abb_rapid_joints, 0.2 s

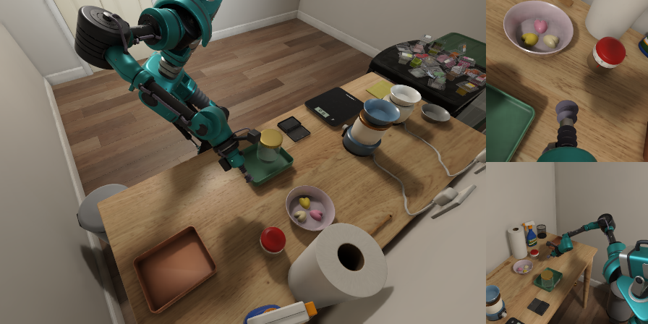R joints 66 115 -64 98 -105 19 12, 372 -587 853, 64 -37 -68, -15 -92 37, 40. Torso joints 335. Camera 394 -907 1357, -8 60 -80, 98 18 3
MoveAbsJ [65.8,114.6,-63.6,98.0,-105.3,19.2,12.4], vmax, fine, tool0;
g_MoveTo 40.0;
Set_torso [334.9];

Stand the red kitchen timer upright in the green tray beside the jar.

MoveAbsJ [65.7,114.5,-69.7,93.5,-107.9,5.0,8.3], vmax, fine, tool0;
